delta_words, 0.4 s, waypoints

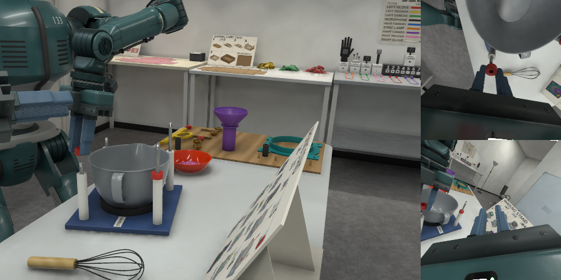R -216 132 579, 79 1 61, 44 -71 -55, 20. L -255 263 768, -12 98 -18, 84 0 -54, 22. Base. Camera 439, 1 29 96, 100 -4 0

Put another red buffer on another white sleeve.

R right 0 L down 4 near 1 tipaway 0 close 22
